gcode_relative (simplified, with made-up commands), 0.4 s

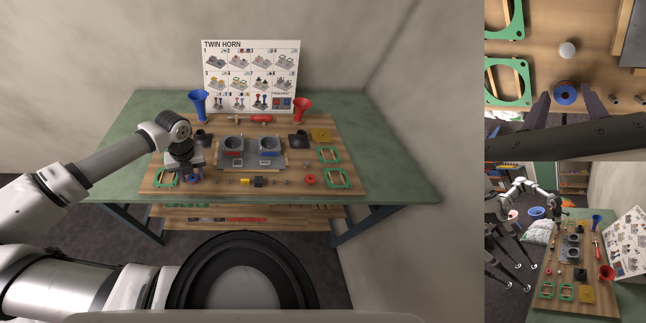R 582 168 901, 0 0 -100, 26 -97 0, 50. Base. Head 0 52. Camera 245 0 1424, 61 0 -79, 0 -100 0

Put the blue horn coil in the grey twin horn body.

G91 G1 X0.0 Y-0.1 Z-0.3 A0.0 B0.0 C0.0 S29.2
